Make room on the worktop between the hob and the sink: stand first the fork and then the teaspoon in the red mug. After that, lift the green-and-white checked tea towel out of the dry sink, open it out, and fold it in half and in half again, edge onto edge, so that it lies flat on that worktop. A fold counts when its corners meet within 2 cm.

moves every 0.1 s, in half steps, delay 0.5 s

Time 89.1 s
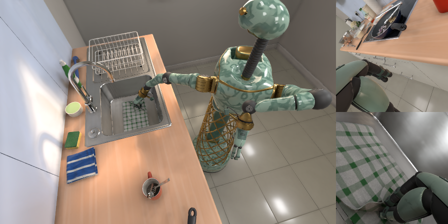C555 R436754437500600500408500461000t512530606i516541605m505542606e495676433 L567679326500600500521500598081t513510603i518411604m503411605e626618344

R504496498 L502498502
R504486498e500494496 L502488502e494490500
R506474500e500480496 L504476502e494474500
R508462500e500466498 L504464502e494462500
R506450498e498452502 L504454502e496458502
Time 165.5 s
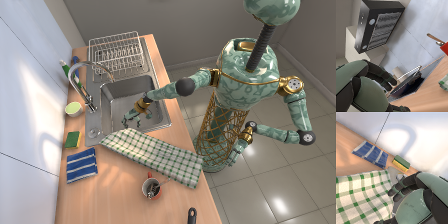C555 R451689357497597477400497499046t513510605i518569605m503569605e520614361 L566692312453568443531573561040t513487605i518434605m504434605e648669334

R589512447506508498500 L546496469504492496500
R589512447506508498500e520502495 L548496469504492496500
R589514447506508498500e525514485 L548494467504490494500
R591516447508508498500 L548494467504490494500
R591514445508508498500e505526480 L548496467504492494500
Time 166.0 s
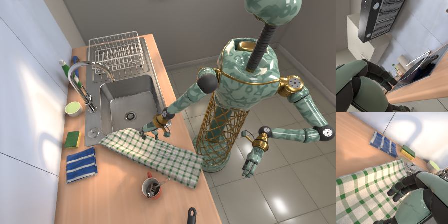C555 R476692341498599486401500511046t513510605i518569605m503569605e535608361 L580690300461573444530567568040t513487605i518434605m504434605e660661336

R589512447508508498500e497532476 L548496467504492494500
R587512449506506498500e498542472 L546494469504492494500
R581514453506506498500e496552470 L542494472504492494500
R571512458506508498500e502556470 L538496474504492496500
R552508469504506498500e504550474 L529496482502494496500
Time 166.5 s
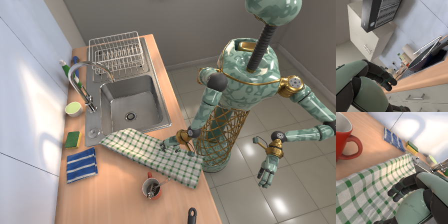C555 R501696326497600493402498518046t513510605i518569605m503569605e541611358 L594689291469577445527563573040t513487605i518434605m504434605e668656340

R535506482502502498500e501538484 L519498489
R516502493 L508498496500498498500
hold
L498498504500500500500
hold
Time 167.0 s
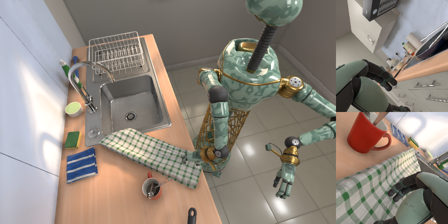C555 R524699312497600500403497525046t513510605i518569605m503569605e542623351 L606688282477581446524558578040t513487605i518434605m504434605e673652344

hold
hold
L498500504
R496502506
R492502506
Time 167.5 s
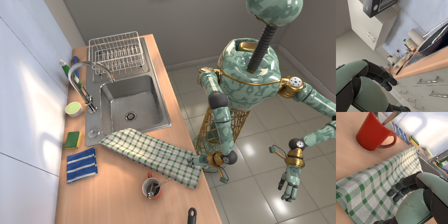C555 R527699310498600501403498526046t513510605i518569605m503569605e542624350 L608688281478582447524558578040t513487605i518434605m504434605e673651344

R492502506
hold
hold
hold
R500510504500502500500
R500522504
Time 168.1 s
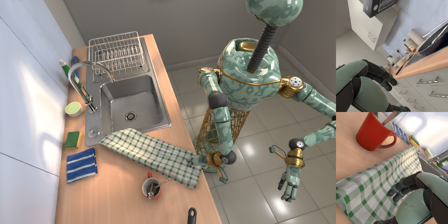C555 R526699310498600501403498525046t513510605i518569605m503569605e542624350 L608688281478582447524558578040t513487605i518434605m504434605e673651344

R498534502
R498540500498502498500
R500536502
R500526504
R500514504
hold
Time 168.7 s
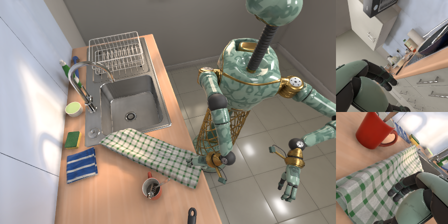C555 R526703310498600501404497526046t513510605i518569605m503569605e542628349 L608688281478582447524558578040t513487605i518434605m504434605e673651344

hold
hold
hold
R498502504
R498508504
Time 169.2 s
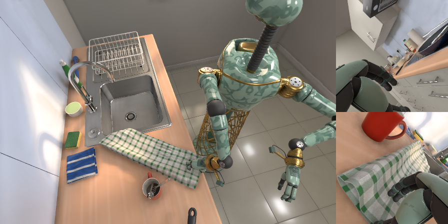C555 R527710310498600500404498527046t513510605i518569605m503569605e542633348 L608688281478582447524558578040t513487605i518434605m504434605e673651344

R498510504
R498510506
R498510506
R498510504
R500512504
R498500504m501500500
hold
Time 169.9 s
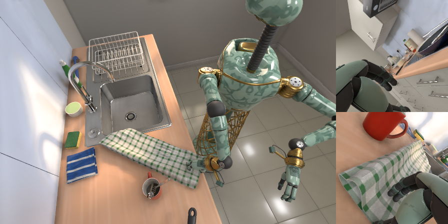C555 R526712310498600500404498527046t513510605i518569605m503569605e542634347 L608688281478582447524558578040t513487605i518434605m504434605e673651344

hold
hold
hold
hold
Rt500504500i500496500m499496500
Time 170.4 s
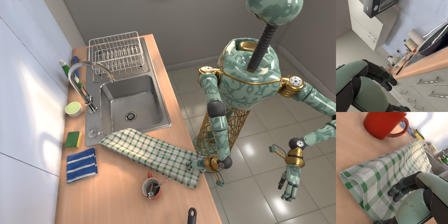C555 R526713310498600500404498527046t513510604i518569605m504569605e542635347 L608688281478582447524558578040t513487605i518434605m504434605e673651344

R500502506t500505500i500495500
R500504504t500505500i500495500m500495500
R500504504t500505500i500495500m500496500
Ri500495500m500496500
Rt500504500i500495500m500496500
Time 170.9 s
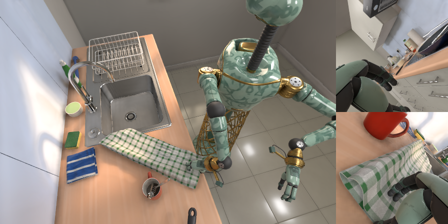C555 R526713310498600500404498527045t513510605i518568605m504568605e542635347 L608688281478582447524558578040t513487605i518434605m504434605e673651344

R498506504t500505500i500495500m500496500
Ri500495500m500496500
Rt500505500i500495500m500496500
Rt500506500i500495500m500496501
Rt500506500i500494500m500496501
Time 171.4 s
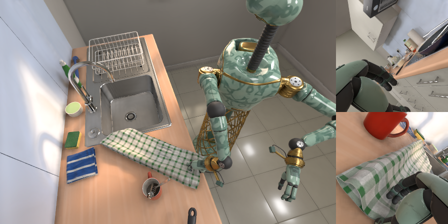C555 R526713310498600500404498527034t512515605i518561605m503561605e542635347 L608688281478582447524558578040t513487605i518434605m504434605e673651344

Rt500506500i500494500m500495500
Rt500506500i500494500m500495500
Rt500506500i500494500m500495500
Rt500506500i500494500m500495500
R500506504t500507500i500493500m500495500
Rt500507500i500493500m500495500
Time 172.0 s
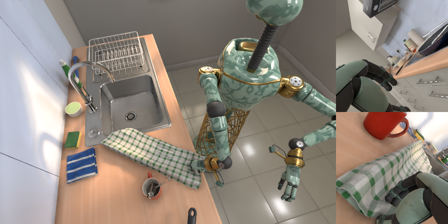C555 R526713310498600500404498527022t513521605i518555606m503555605e542635347 L608688281478582447524558578040t513487605i518434605m504434605e673651344

Rt500508499i500498499m500494500
Rt500504498i500499498m500493499
R500506504t501512497i499491497m500496498
Rt502524491i498483493m501493496
Rt504534485i498478490m501490495
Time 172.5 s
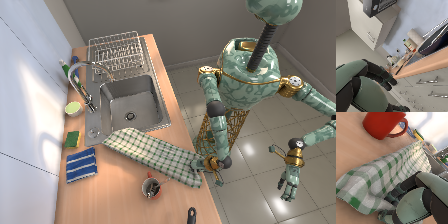C555 R526712310498600500404498527009t513527606i518548607m503549606e542635347 L608688281478582447524558578040t513487605i518434605m504434605e673651344

R498504504t504534482i496478489m501490495
Rt504534482
Ri496478488
hold
hold
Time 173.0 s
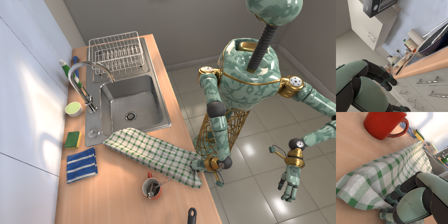C555 R526713310498600500404498527000t513531605i521542605m504544605e542635347 L608688281478582447524558578040t513487605i518434605m504434605e673651344

hold
R498506506
hold
hold
hold
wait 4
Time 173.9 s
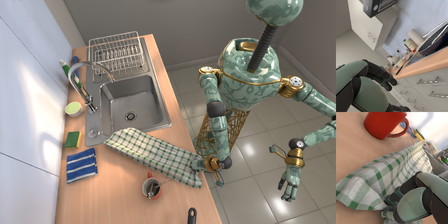C555 R526713310498600500404498527000t512532605i518541605m506544605e542635347 L608688281478582447524558578040t513487605i518434605m504434605e673651344

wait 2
R500494506
R502482506500500498500
R500470506
R500464508
R500456508
R498452506
R496458506
R496468504
R496482504
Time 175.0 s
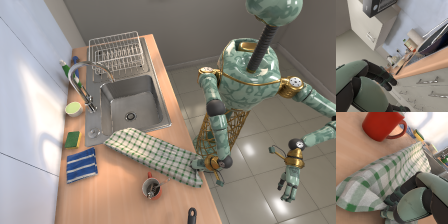C555 R526708310499600500404499527000t512532605i518542605m506544605e541630349 L608688280478582447524558578040t513487605i518434605m504434605e673651344

hold
hold
hold
hold
hold
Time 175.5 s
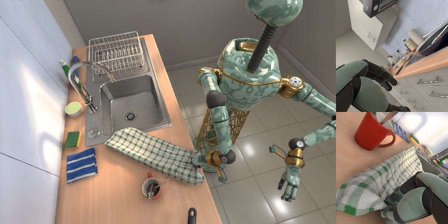C555 R526697310499600500404499527000t512532605i518542605m506544605e540623351 L608688281478582447524558578040t513487605i518434605m504434605e673651344

R500500506
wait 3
R498490504500500498500
R498478504
R496464506500502498500
R496454506500500498500
R496448506498500496500
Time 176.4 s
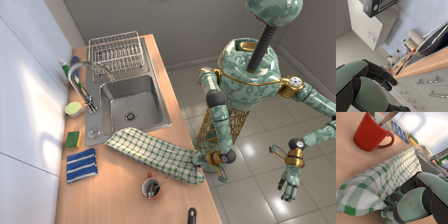C555 R526697311499600500404499527000t512532605i518542605m506544605e540623351 L608688281478582447524558578040t513487605i518434605m504434605e673651344

R496444506
R494442506500500498500
R494442506500500496500e501480512
R494444506498500496500
R492444506498500498500
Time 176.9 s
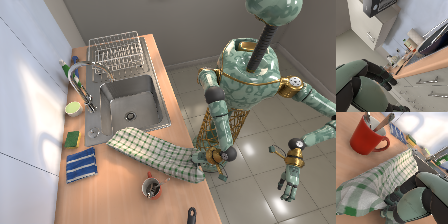C555 R526688311501600500404501528000t512532605i518542605m506544605e538617354 L608688281478582447524558578040t513487605i518434605m504434605e673651344

R492444508498500498500
R490444507500500496500
R490444507500500496500
R490446507498500498500
R489448509498500498500
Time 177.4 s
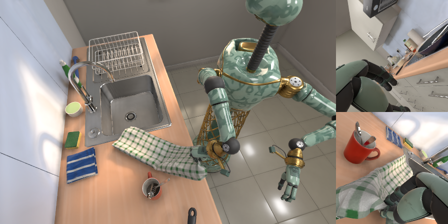C555 R525672311504600499404505528000t512532605i518542605m506544605e537609359 L608688281478582447524558578040t513487605i518434605m504434605e673651344

R489452509
R492464508500500498500
R496476506
R498488506
hold
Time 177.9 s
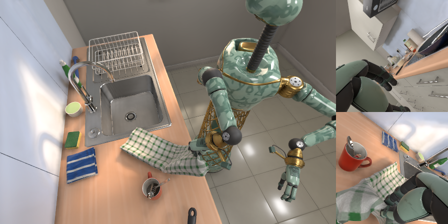C555 R522656312507600498404507528000t512532605i518542605m506544605e535605363 L608688281478582447524558578040t513487605i518434605m504434605e673651344

hold
hold
hold
hold
R498500504
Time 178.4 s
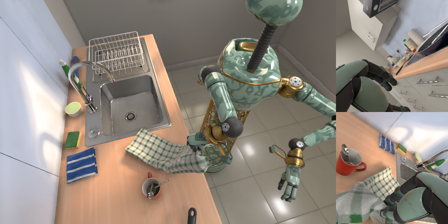C555 R521649313508600498404509528000t512532605i518542605m506544605e535604364 L608688281478582447524558578040t513487605i518434605m504434605e673651344

hold
R490500507498500498500
R481500513
R469498520498500498500
R458496526498502496500
R448496529498502496500
R440498532498502496500
R438502534498502494500e467498522
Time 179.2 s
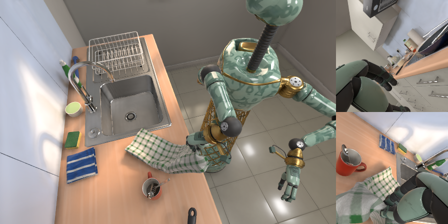C555 R520649313509600498404510528000t512532605i518542605m506544605e533604365 L608688281478582447524558578040t513487605i518434605m504434605e673651344

R438506534498502494500
R438510534498502496500
R438514536498502496500
R440516536498502494500
R442520535498502494500
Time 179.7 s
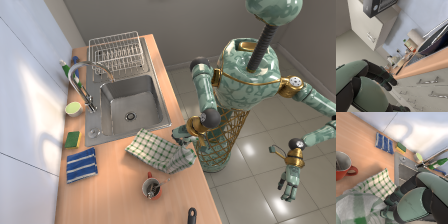C555 R505648320514599496405515529000t512532605i518542605m506544605e524601373 L608688281478582447524558578040t513487605i518434605m504434605e673651344

R442522535498502496500
R444526535498502496500
R446528533498502496500
R446532531498502496500
R448536531498502494500
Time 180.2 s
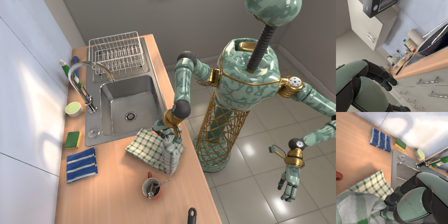C555 R488652329520598494407521530000t512532605i518542605m506544605e512602381 L608688281478582447524558578040t513487605i518434605m504434605e673651344

R452540531498502494500
R454542529498502496500
R456544527498502496500
R458546526498502496500
R460548526498502496500e480528499
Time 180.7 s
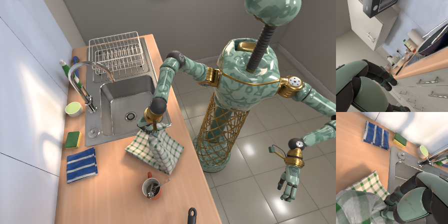C555 R473661337525596492409527532000t512532605i518542605m506544605e502607388 L608688281478582447524558578040t513487605i518434605m504434605e673651344

R464552524498502496500e482528497
R467554522498502496500
R471558520498502496500
R473558518498502496500
R475558517498500496500
